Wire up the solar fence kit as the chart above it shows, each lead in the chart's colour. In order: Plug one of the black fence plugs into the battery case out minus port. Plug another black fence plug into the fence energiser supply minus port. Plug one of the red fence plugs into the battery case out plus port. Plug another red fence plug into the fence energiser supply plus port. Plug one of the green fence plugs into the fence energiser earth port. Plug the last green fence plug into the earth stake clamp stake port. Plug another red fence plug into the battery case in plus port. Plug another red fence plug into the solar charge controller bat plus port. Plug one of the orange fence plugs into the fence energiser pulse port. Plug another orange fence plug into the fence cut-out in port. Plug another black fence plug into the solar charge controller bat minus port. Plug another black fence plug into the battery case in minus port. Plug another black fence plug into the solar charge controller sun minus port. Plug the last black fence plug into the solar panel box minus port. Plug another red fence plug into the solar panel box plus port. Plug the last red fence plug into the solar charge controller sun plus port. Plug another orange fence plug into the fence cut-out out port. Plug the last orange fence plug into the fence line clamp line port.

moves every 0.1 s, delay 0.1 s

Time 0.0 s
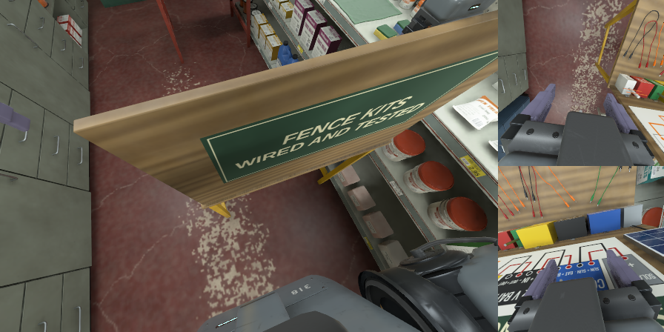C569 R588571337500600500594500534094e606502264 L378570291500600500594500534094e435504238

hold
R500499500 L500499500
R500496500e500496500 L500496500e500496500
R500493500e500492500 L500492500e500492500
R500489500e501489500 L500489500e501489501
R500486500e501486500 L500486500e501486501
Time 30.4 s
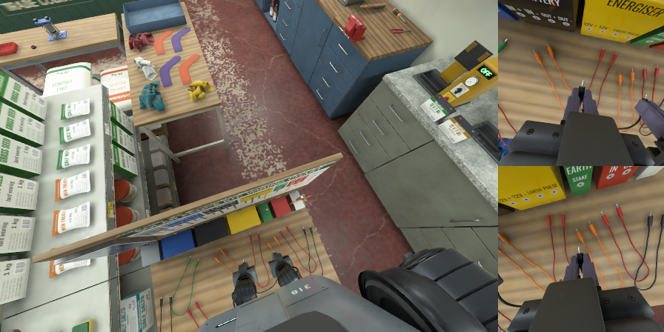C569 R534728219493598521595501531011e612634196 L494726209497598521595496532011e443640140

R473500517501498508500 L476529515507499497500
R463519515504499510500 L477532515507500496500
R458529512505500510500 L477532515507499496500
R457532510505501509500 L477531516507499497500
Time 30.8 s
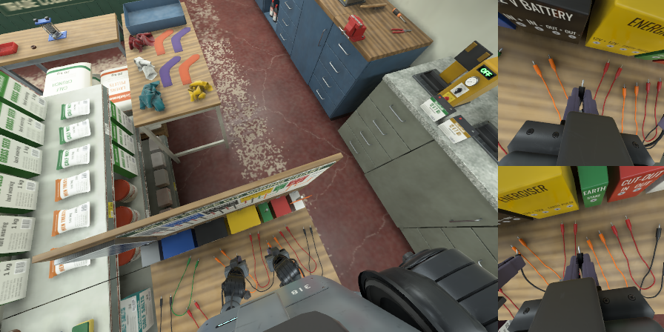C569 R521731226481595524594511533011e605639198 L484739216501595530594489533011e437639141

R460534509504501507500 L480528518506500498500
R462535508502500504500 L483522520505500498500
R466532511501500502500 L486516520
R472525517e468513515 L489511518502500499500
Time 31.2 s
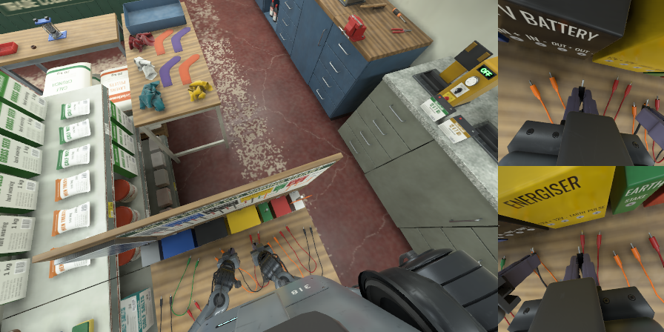C569 R503746230473592529593517533011e587646200 L475750224503592538593483532011e435642147

R482517520 L494507514
R490510518 L496504511
R494505512 L497502507
R497502507 L498501504
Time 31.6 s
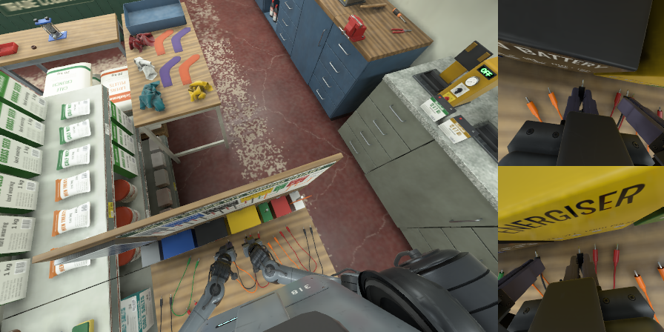C569 R496753238473592529593517533011e580649205 L473753230504592539593482532011e435644150

R499501504
R500501502 L500500501
hold
hold
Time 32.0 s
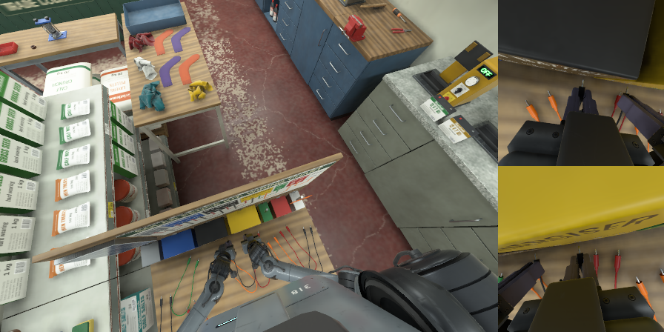C569 R495753239473592529593517533011e579650206 L472753231504592539593482532011e435644150

hold
L498499501
R500499501 L497498503500499500500
R498499503500500501500 L497499503
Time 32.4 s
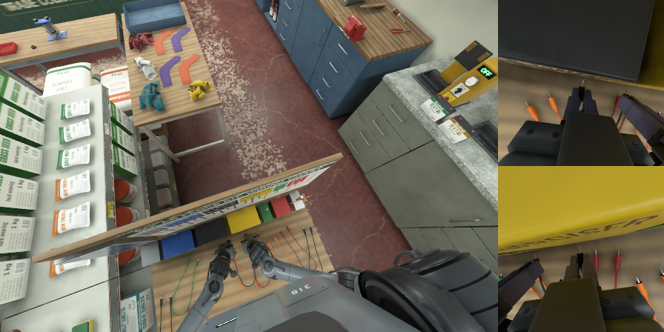C569 R495753239473592529593517533011e580650206 L471753232504592539593482533011e435644150

R497500506499500501500 L499499503
R497500507 L499499505
R496499507500500500500 L497500508
R497499508501501500500 L496500509501500500500
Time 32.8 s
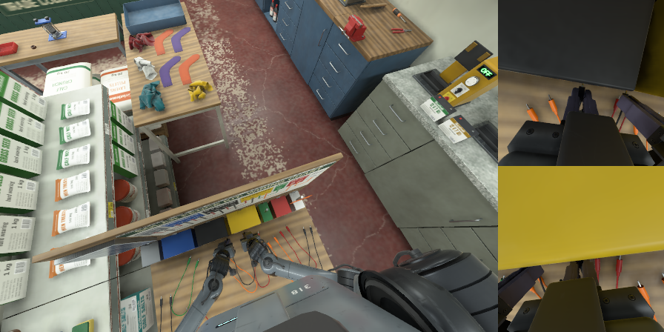C569 R494753242472592528593518533011e579650207 L471753234504592539593482533011e435644151

R496499511502501501500 L495499511e496502506
R495498515 L494498513502499501500e497502507
R495498517503501501500 L494498515503499501500
R494497519504501502500 L492497518504499501500
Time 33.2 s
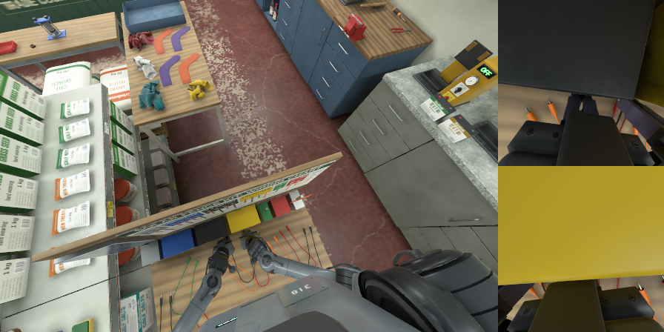C569 R494753243472592528593518532011e578650208 L470753236504592540593482533011e434645154

R493497523504501502500 L491496520504499502500
R492496526505502502500 L490496522504498502500
R491496528 L488496525505498502500
R492495526 L488495526
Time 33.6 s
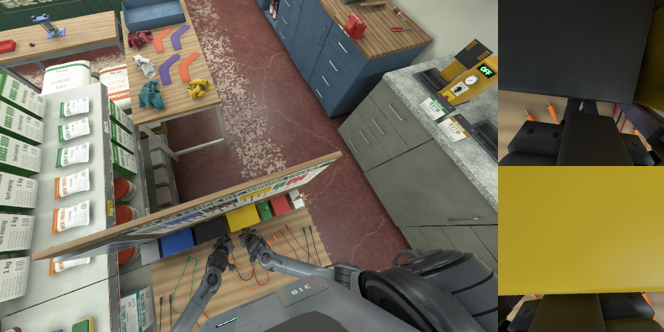C569 R493753245472592529593518532011e577650210 L469752237503591540593482533012e434645155

R493496524 L489496522
R495497517503501502500 L493497515503499501500
R497498509502500501500 L497498507500499500500
R499499502500500500500 L500500500499500500500
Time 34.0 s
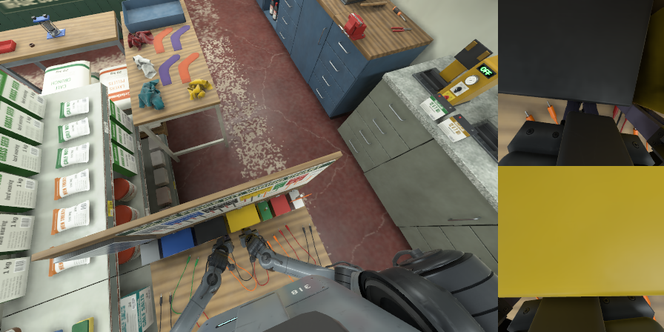C569 R493753245472592528593518532011e577650209 L470752237504592540593482533011e434645154

R500500497499500500500 L502501495499500499500
R501500496 L503501494499500499500
hold
hold
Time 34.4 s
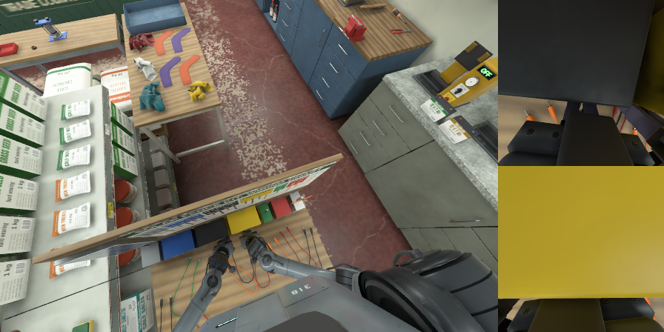C569 R493753244472592528593518532011e578650207 L470753236504592540593482533011e435645153

R500500498500500500515 L501501497499500500515
R500500500 L500500499500500500500
R500500501 L500500500
hold
hold
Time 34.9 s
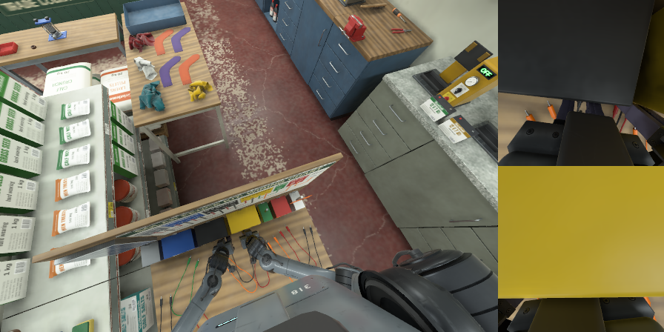C569 R493753244472592528593518532019e578650208 L470753236504592540593482533026e435645153

R501498500 L500499499
R503491497 L500492496
R509485495500501500500 L503486493
R524484496501503498500e525494495 L516484494499502502500
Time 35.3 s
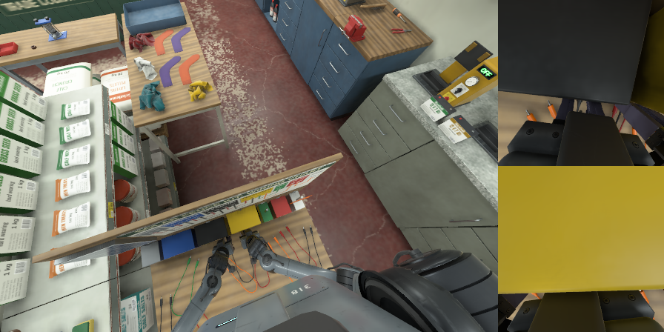C569 R495750243472592528593519532026e581649206 L470749235504592540593482533026e434644151

R541487500502506495500 L532486498498503505500
R552494504502508494500 L545494503498504506500
R554501506502508493500 L548503505498505507500e533514522
R553504508502509493500 L545505507498505507500e534513526
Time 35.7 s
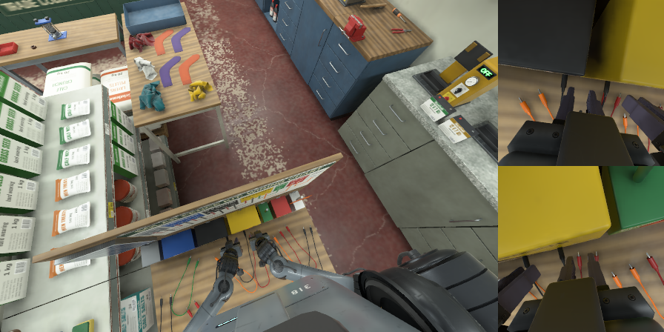C569 R516746244484593533597509522026e594646204 L488747235498593537596491527026e444647155

R548504507502508493500 L540504507498504507500e533509525
R537504504501506495500 L530503504499503505500
R524503503501504497500 L519502502499502503500
R512501501500502498500 L509501501
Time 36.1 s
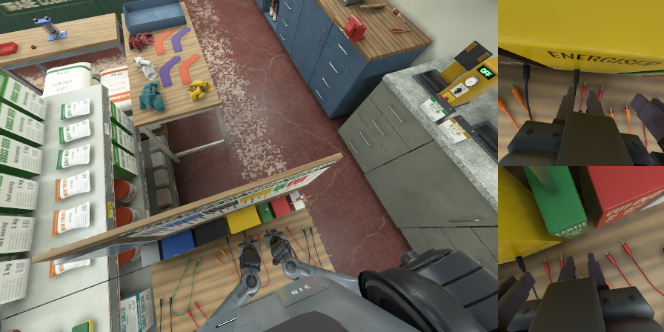C569 R533748247494593536599502513026e600643202 L501748237493593535597499522026e456650164

R506500501500502498500 L505500501
R503500501500501499500 L502501500
R501500500 L501500500
hold
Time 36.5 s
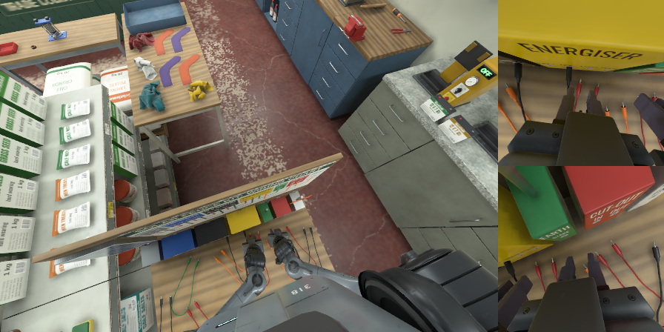C569 R535748247496593536599500511026e601642202 L503748237493593535597499522026e457650165

L500500500500501501500
hold
L500500500500500500500
L501500499500500499481
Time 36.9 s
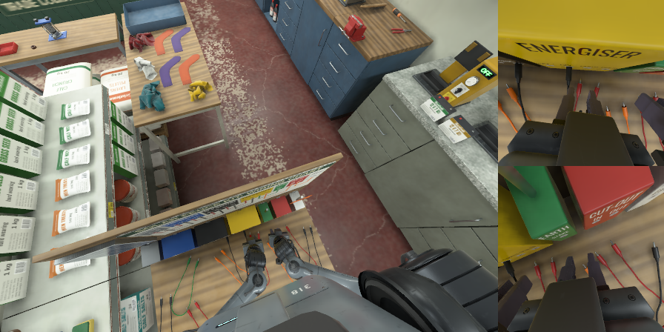C569 R535748247496593536599500511026e601642202 L503748237492593535598500522026e457650165

L501501495
L502501490
L502501488
L502502490
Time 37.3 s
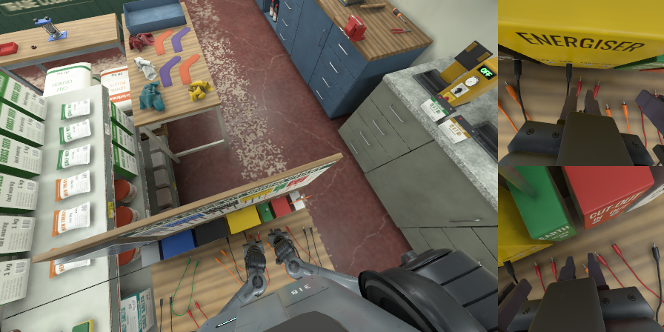C569 R535748247496593536599500511026e601642202 L504748234493593535598499522005e457650163

L501502492
L501502494
L500509499
L499517505
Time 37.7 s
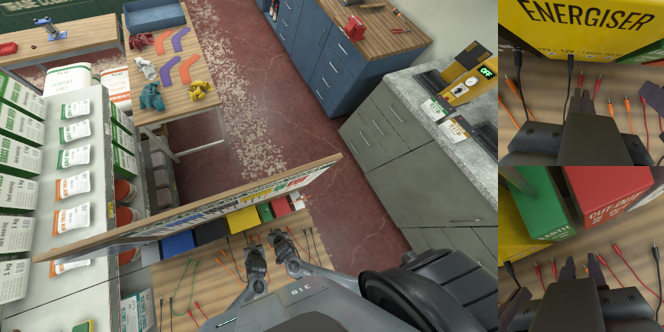C569 R535748247496593535599500511026e601642202 L504751231493593535598499522004e458650162

L499522509
L499523509
L498518507
L498511505500500500519
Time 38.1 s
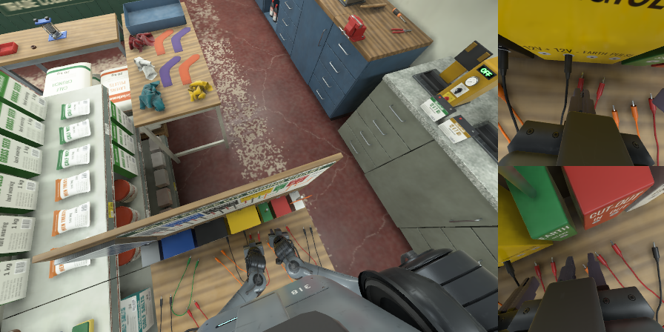C569 R535748247496593536599500511026e601642202 L503759235493593535598499522004e462651168

L499506502
hold
hold
hold
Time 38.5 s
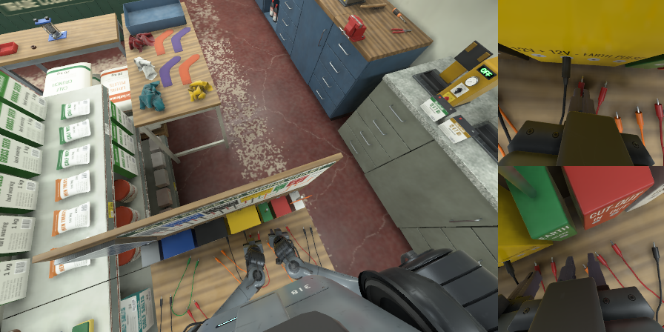C569 R535748247496593536599500511026e601642202 L503762236493593535598499522015e462651170

hold
hold
L499504502
L499509504
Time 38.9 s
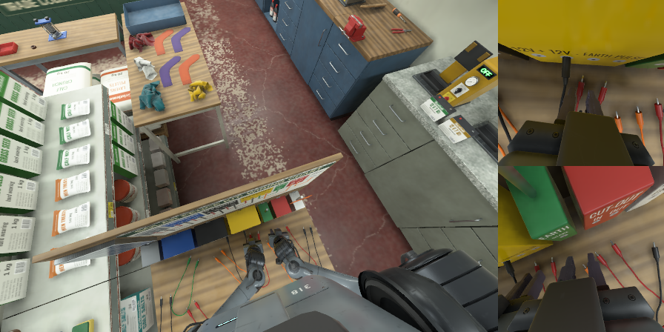C569 R535748247496593536599500511026e601642202 L503762236493593535598500521023e463651170

L499509505
L499507504
L499504502
hold
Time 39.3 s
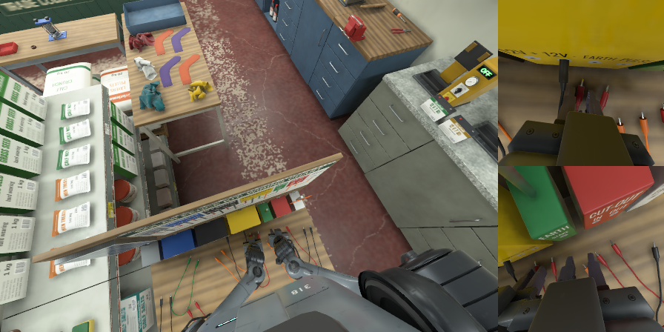C569 R535748247496593536599500511026e601642202 L503765238493593535598500522023e464651173

hold
L500500500500500500477
hold
hold
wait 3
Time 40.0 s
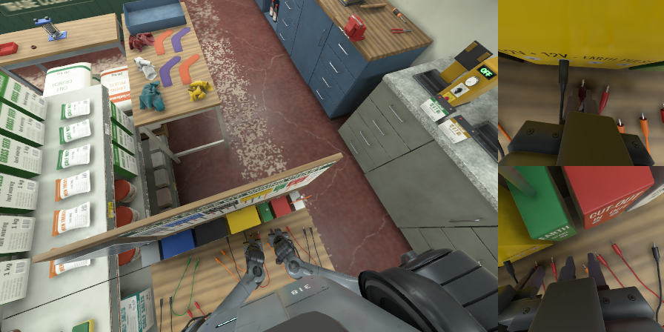C569 R535748247496593536599500511026e601642202 L503765238493593535598500522011e464651173

L500499499
L501488495
L502476491
L501466487e481497475
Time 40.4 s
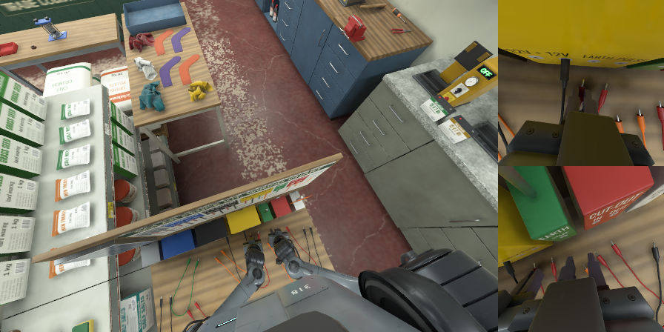C569 R535748247496593536599500511026e601642202 L503760235493593535598499522011e462651168

R498500499 L497462486
R486500495 L480473489
R472501490 L464488494
R461501487500501500500 L457496498
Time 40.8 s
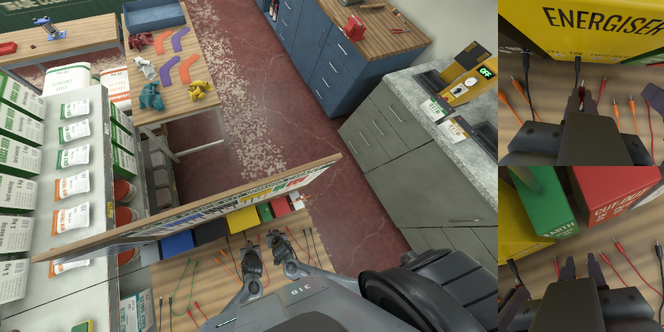C569 R529748245496593536599500511026e596644201 L495748231493593535598500522011e450649158

R460500486e466510498 L463499499
R471500489 L476500499
R482500494 L486500500
R491500497 L494500500
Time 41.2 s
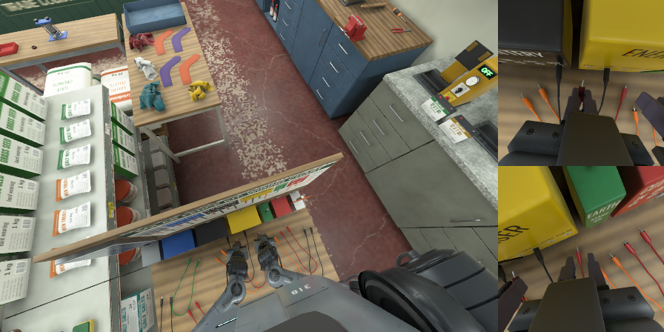C569 R515748240496593536599500510026e584647200 L483748230493593535598499522011e442647155

R495500498 L496500500
L498500500
R499500499 L499500500
hold
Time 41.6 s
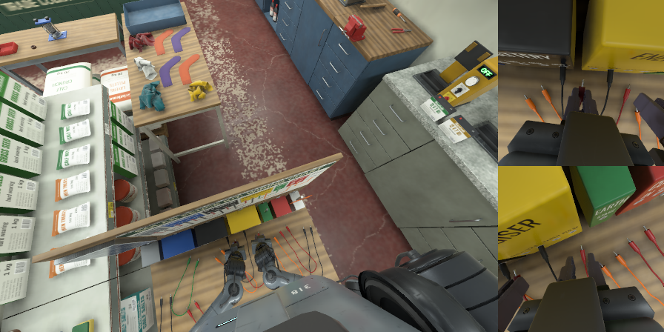C569 R514748239496593536599500510026e583647200 L482748230493593535598500522011e441647154

hold
hold
R501513501
R502527501500499499500
R501532501
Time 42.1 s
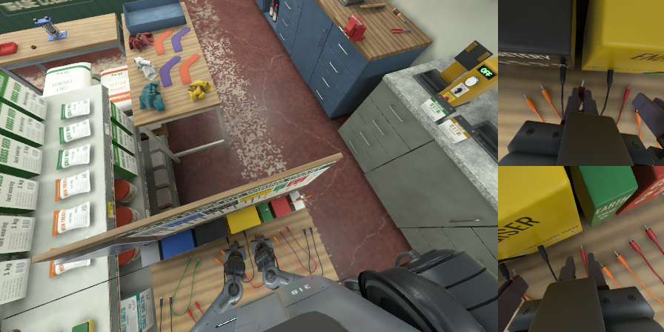C569 R514752240496593536599500511026e580648201 L482748230493593535598500522011e441647154

R500531501500499500500
R501524500
R501515500
R500507499
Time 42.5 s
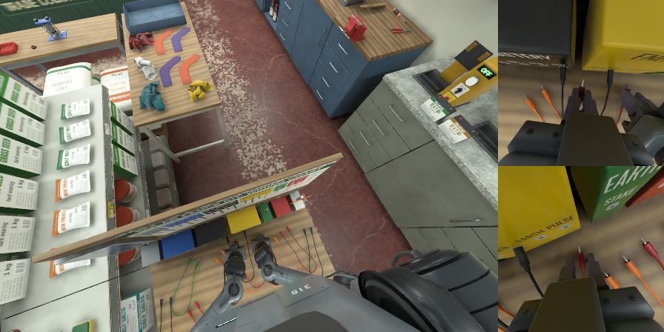C569 R514764240496593536599499512026e573650204 L482748230493593535598500522011e441647154

hold
hold
R500500501500500500474
hold
hold
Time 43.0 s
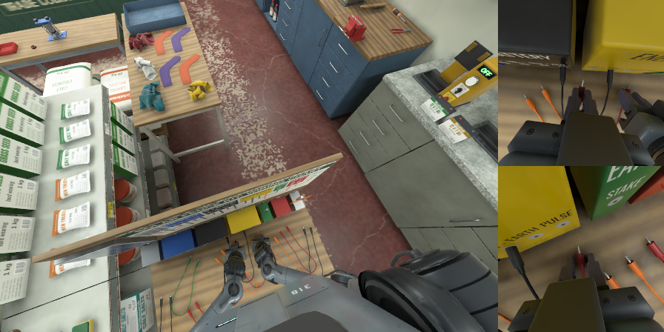C569 R514765240496593536599499512026e573650204 L482748230493593535598500522011e441647154

hold
hold
hold
R501493497 L502495497499500500500
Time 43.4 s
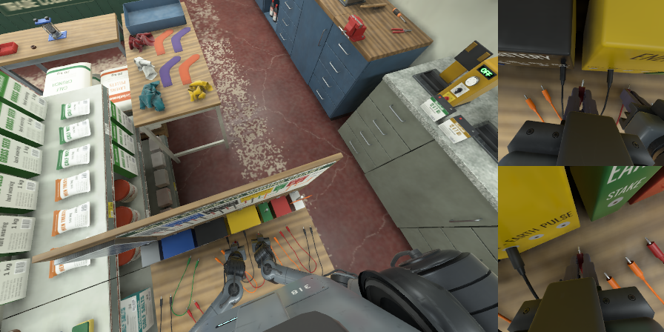C569 R514765240496593536599499512011e573650204 L482748230493593535598500522011e441647154

R501479492 L506486490497499499500
R503467486e524493489 L511478483496497499500e497495491
R505458483 L513474480495497499500
R511455483498497499500 L515471479494497499500
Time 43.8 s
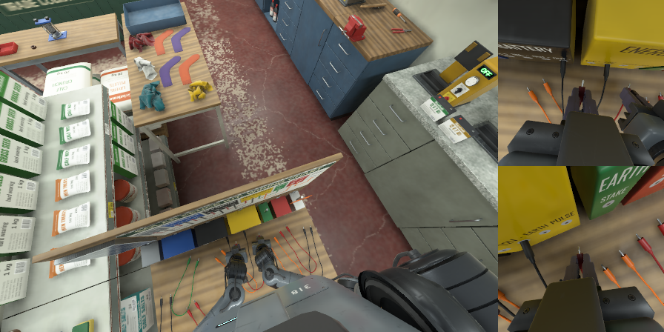C569 R515755236496593535599500512011e583647199 L485741225493595531597499524011e440645151

R519457484495494499500 L516469478494496499500
R527459486493493499500 L514472478495496498500
R529459487492492498500e544484502 L508478481496497498500
R524460486493491499500 L498488484498497497500
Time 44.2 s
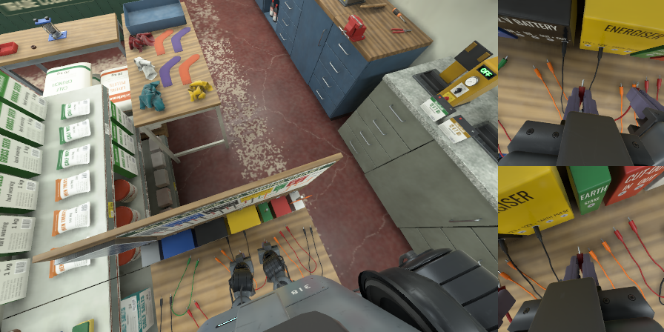C569 R524735229495596527598500521011e601640197 L491728215495597522596498529011e441643146

R518463486493491500500 L489500491500497497500
R499479489496493503500 L481512496503498497500
R474504497502496506500 L476522504506499497500
R456521502505499508500 L472528507506500497500
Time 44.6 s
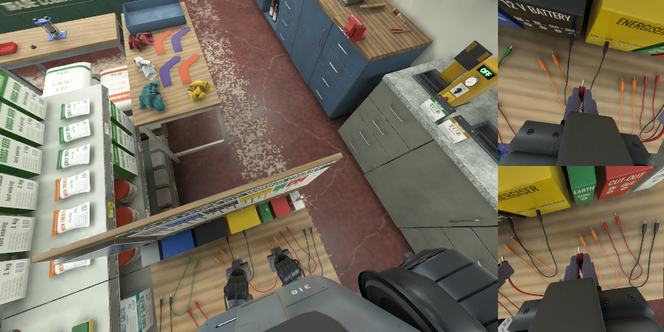C569 R528723224489598519595504532011e608637197 L486730212498597524594494533011e434639141

R452526504505500509500 L471530509507500497500
R455528504504501509500 L473530511507499496500
R457529503504501508500 L473529511506499497500
R458531504503500506500e462514507 L475525514505500498500
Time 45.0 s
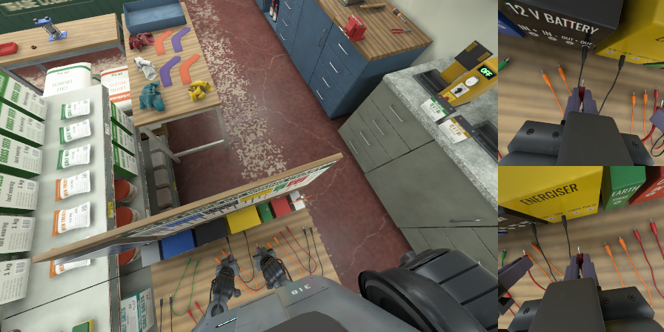C569 R507735225477594526594514532011e592644196 L474743216502594534593486533011e428638142

R461533506501500503500e459514510 L479520517504500498500
R468530511500500502500 L484515518503499499500
R475524517500500501500 L488510516
R483516519 L493506513501500499500e496504511
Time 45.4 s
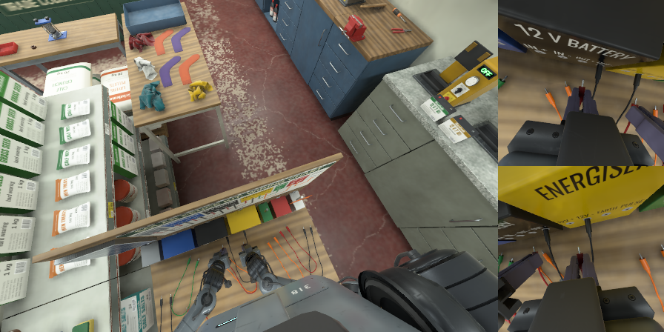C569 R491749229473592529593517532011e575649201 L465751223504592539593483533011e427640147

R489509518 L496504511
R495504512 L497502507
R499502507 L500501504
R499501503 L499501502
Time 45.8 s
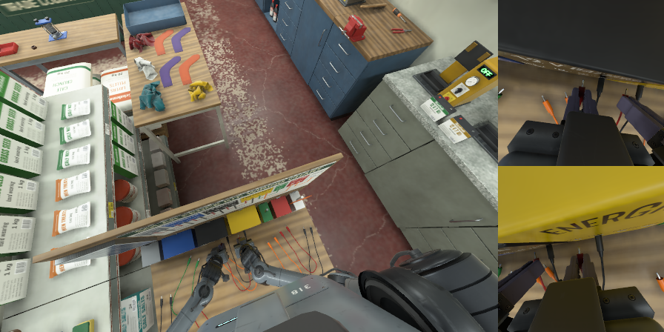C569 R487753236473592529593517532011e571650205 L463753228505592540593481532011e426641150

R499500502
hold
hold
R498500503 L499500503500500501500
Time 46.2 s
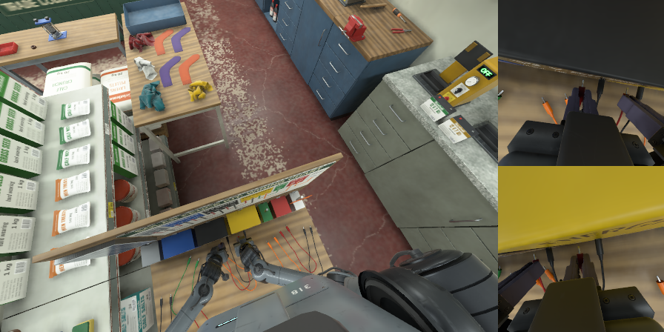C569 R486753236473592529593517532011e571650205 L463753228505592540593481532011e426641150

R496500506 L497500505
R496500508 L496500507
R497500508 L496499507
R497499509501500501500 L496499508
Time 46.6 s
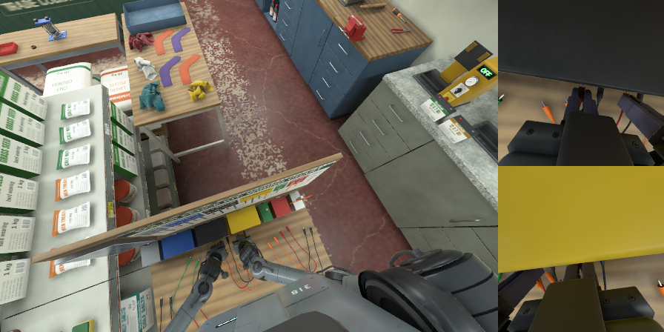C569 R485753239473592528593517532011e569650206 L462753230504592539593482532011e426642151

R496499512 L495499512501499501500
R495498515502501501500 L494498515503499502500
R494498517503501501500 L493498516
R493497519504501502500 L491497519504499501500
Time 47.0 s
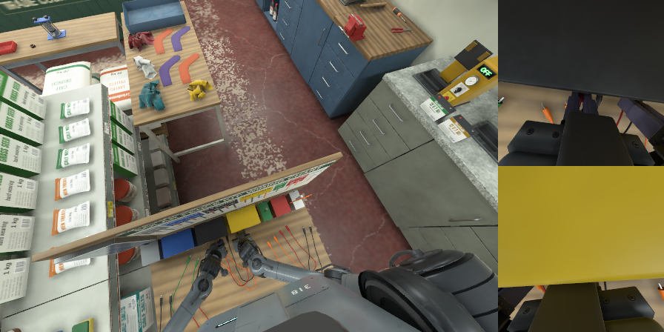C569 R485753241473592528593517532011e569651208 L461753232503592539593483532011e426642153

R492497523504501502500 L489496523
R491496526505502502500 L488496526505498502500
R490496529 L487495527
L487495527
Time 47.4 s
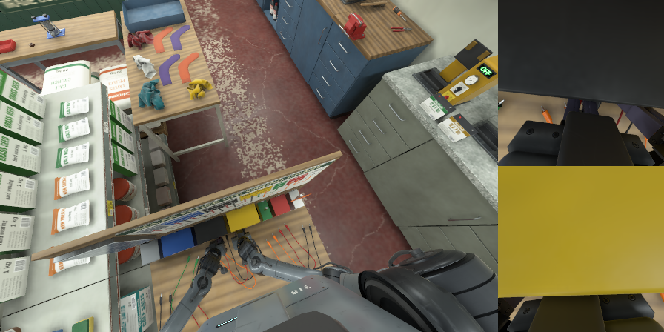C569 R484753242473592529593517532011e568651209 L461753234503592540593483532011e426642154

R492496524 L488495525
R494497517503501502500 L492497517504499501500
R497498510501500501500 L496498509502499500500
R499499503500500500500 L499500502500500500500
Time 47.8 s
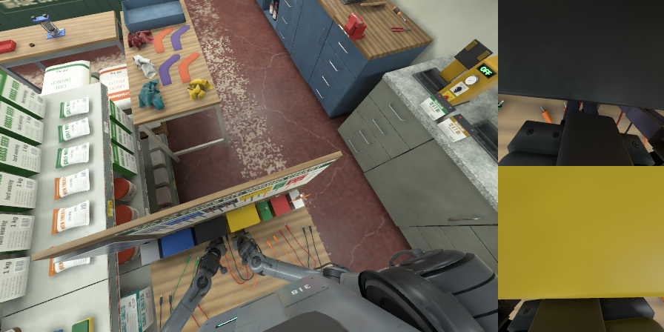C569 R484753242473592528593518532011e568651208 L461753233504592539593482532011e426642153

R500500498500500500500 L501501496499500500500
R500501497 L502501495
hold
hold
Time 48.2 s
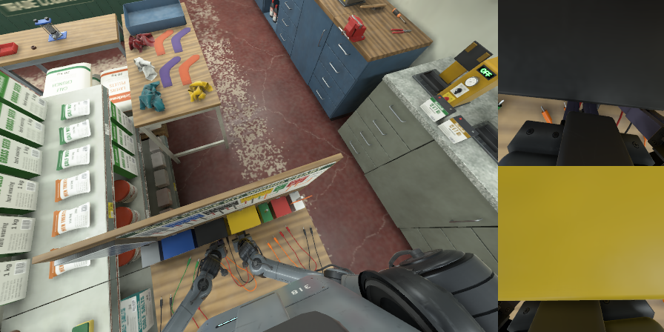C569 R484753241473592528593517532011e569651206 L461753233503592539593483533011e427642152

R500500499500500500515 L501500498499501500515
R500500500e501501504 L500500500
L500500501500500500500
R500500501
